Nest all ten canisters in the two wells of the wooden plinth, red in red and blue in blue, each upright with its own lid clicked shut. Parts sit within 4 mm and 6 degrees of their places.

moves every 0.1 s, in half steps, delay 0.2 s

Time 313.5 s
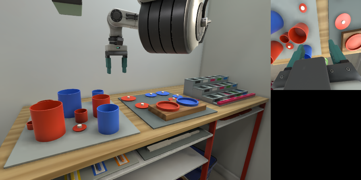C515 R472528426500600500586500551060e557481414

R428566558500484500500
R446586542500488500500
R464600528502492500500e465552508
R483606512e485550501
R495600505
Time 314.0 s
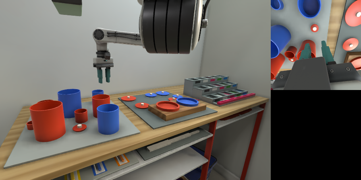C515 R456548440501600499579500561032e539492420

R500576500
R500548498
R500522498
hold
hold
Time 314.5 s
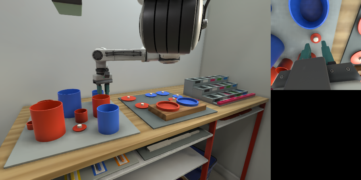C515 R455565440500600500579500561032e539502419

hold
R500508500
R500518502
R500530502
R500536500
R500532500
R500526500500500500468
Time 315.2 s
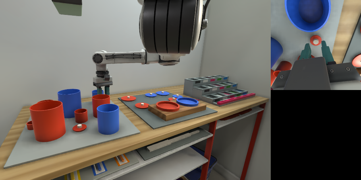C515 R455570440500600500579500561032e538505419

R498518500
R500510500
R500504500
hold
hold
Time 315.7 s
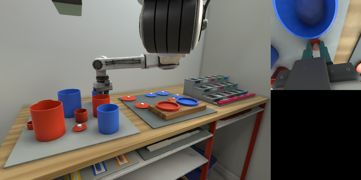C515 R455575441500600500579500561017e538508418

R500486500e506486501
R500468500e505478503
R500436500e507462506
R500410498e504452507
R497392495e502436509
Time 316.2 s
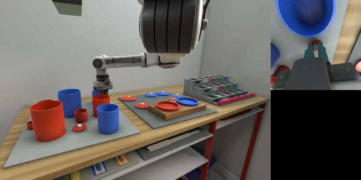C515 R455571441500600500579500561016e538504419

R488390489500498500500
R468400469500494500500
R450416451498490500500
R434444432498488500500e443466513
R427468422500486500500e432478510
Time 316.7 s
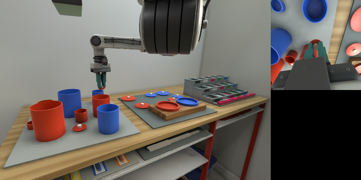C515 R451544436500600501577500564016e534489422

R421484419500486500500e422488507
R419490418500486500500e417490504
R418492416500486500500e411492501
R418492416500486502500e411494494
R420494416500484502500e409494492
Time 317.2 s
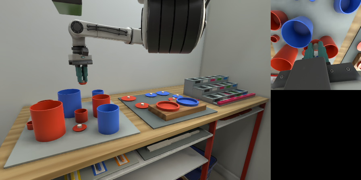C515 R431537415501600500569499573016e513485423

R420500416498484500500e409498486
R417496418500486500500
R419506418500486500500
R421508419500486502500
R428526424500486502500
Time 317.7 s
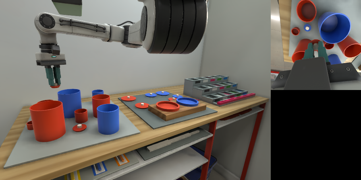C515 R409536393501600500558499581016e488484418

R449552448
R472574472500496500500e469538484
R490592489e493544494
R499594498e499550496
R502576500e506542500
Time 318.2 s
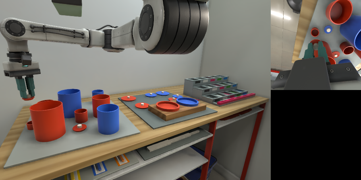C515 R395549379501600500551500586016e474492413

R500544500
R500520500
R500506500
hold
hold
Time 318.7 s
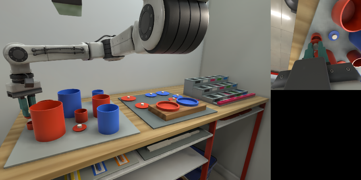C515 R395563379500600500551500586016e475499412

hold
R502510500
R502522500
R502528500
R502526500
R500524500
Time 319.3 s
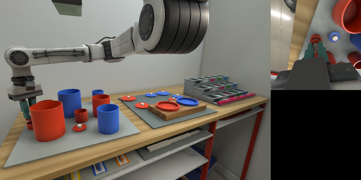C515 R396567379501600500551500586016e475501412

R500526500
R500526498
R502534499
R502534499
hold
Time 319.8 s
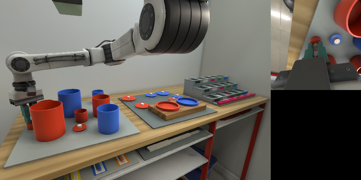C515 R395571379500600500551500586016e475504411

hold
R502514499
R502502499500500500510e503492503
R502498499500500500506e501490502
Re500498500
hold
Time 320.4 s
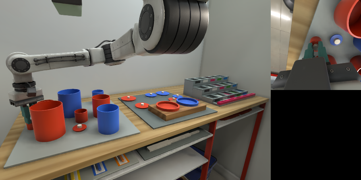C515 R395571379500600500551500586016e475503411

hold
R500494500
R500488500
hold
R500496500
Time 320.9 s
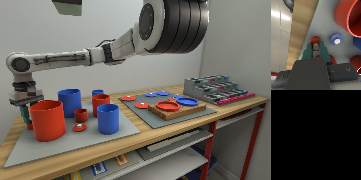C515 R396570379500600500551500586022e475503412

hold
R500498500500500500478
hold
hold
hold
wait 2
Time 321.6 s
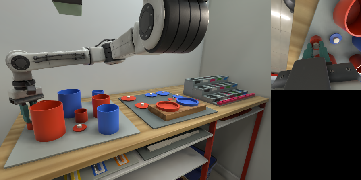C515 R396569379500600500551500586016e475502412

R500496500
R500486500
R500468500
R500446500
R502424500e500456506
R508406502500498500500e506440510
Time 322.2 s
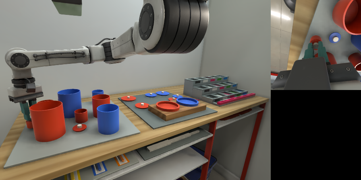C515 R396565379500600500551500586015e475499412

R519398507500496500500
R536398513499492498500
R557414520499488498500
R579444530500484500500e579470530
R594474536500482500500e597486532
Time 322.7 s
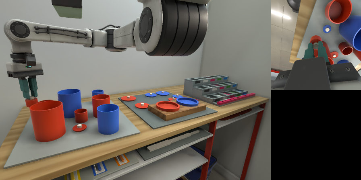C515 R401540381500600500547500588015e482485416

R603498540500480500500e608502529
R603520540500480498500
R602534538500480498500
R587550532499482498500
R568568525498486500500e578544501
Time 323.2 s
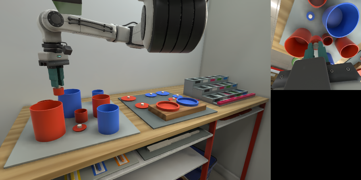C515 R426537391500600501532500595015e509487423

R541568516500492500500e548538498
R519552507e523528498
R506532501
hold
hold
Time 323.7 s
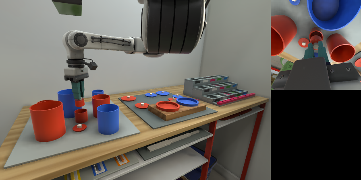C515 R439552396500600500523500597015e521496423

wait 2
R500500500
R500504500
R500508500
R500510500
R500512500
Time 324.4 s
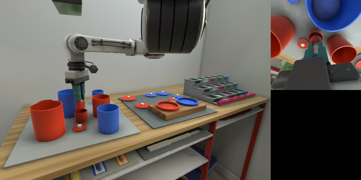C515 R439554396500600500523500597015e521497423

R500512500
R500512500
R500510500
R500510500
R500510500
